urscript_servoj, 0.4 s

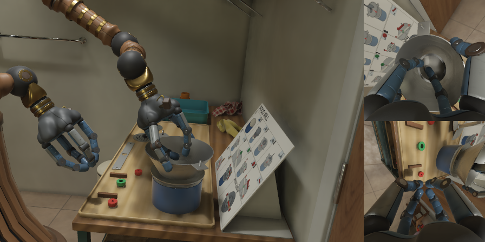R joints 79 51 -129 133 4 -73 102, 545 -167 935, 61 10 -78, 68 -56 46, 16, tips 0 -17 178, 18 0 179, 0 18 179, -17 1 179. L joints 15 58 -86 86 -153 76 -23, 795 -97 975, 55 -6 -83, -12 -99 0, 195, tips 0 94 179, 15 0 179, -2 -121 172, -15 0 179. Torso joints 485. Base. Camera 957 -901 1337, -19 93 -31, 97 22 6
servoj([1.3801, 0.8929, -2.2441, 2.3201, 0.0777, -1.2817, 1.7844]) # right
rq_move(235) # right
set_thumb([0.000, -0.017, 0.178]) # right
set_index([0.018, 0.000, 0.179]) # right
set_middle([0.000, 0.018, 0.179]) # right
set_ring([-0.017, 0.001, 0.179]) # right
servoj([0.2589, 1.0152, -1.5097, 1.4997, -2.6702, 1.3276, -0.4086]) # left
rq_move(0) # left
set_thumb([0.000, 0.094, 0.179]) # left
set_index([0.015, 0.000, 0.179]) # left
set_middle([-0.002, -0.121, 0.172]) # left
set_ring([-0.015, 0.000, 0.179]) # left
set_torso([0.485])
set_base([0.000, 0.000, 0.0000])

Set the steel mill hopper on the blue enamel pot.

servoj([1.3813, 0.8935, -2.2454, 2.3189, 0.0771, -1.2790, 1.7847]) # right
set_ring([-0.018, 0.000, 0.180]) # right
servoj([0.2619, 1.0329, -1.5493, 1.4885, -2.6555, 1.2974, -0.3825]) # left
rq_move(20) # left
set_thumb([0.000, 0.073, 0.182]) # left
set_middle([-0.001, -0.091, 0.182]) # left
set_base([0.000, 0.000, -0.0003])
